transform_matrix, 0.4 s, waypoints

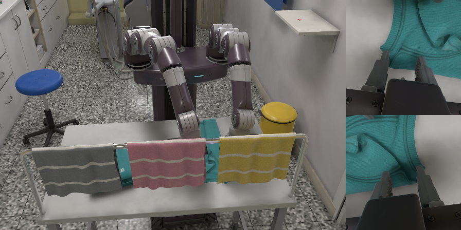R 573 -17 843, 1 18 -98, 100 -6 0, 42. L 579 90 839, -1 -17 -99, -100 5 0, 44. Base. Camera 1435 -225 1696, -82 11 -57, 14 99 -1
right matrix: 0.058 0.998 0.006 0.573 0.982 -0.058 0.179 -0.017 0.179 -0.005 -0.984 0.843; gripper: 0.042
left matrix: -0.053 -0.999 -0.012 0.579 -0.984 0.054 -0.168 0.090 0.168 0.003 -0.986 0.839; gripper: 0.044
base: 0.000 0.000 0.000

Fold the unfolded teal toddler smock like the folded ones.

right matrix: 0.058 0.998 0.006 0.569 0.982 -0.058 0.179 -0.021 0.179 -0.005 -0.984 0.833
left matrix: -0.052 -0.999 -0.013 0.577 -0.984 0.054 -0.169 0.090 0.170 0.004 -0.985 0.830
base: 0.000 0.000 -0.001
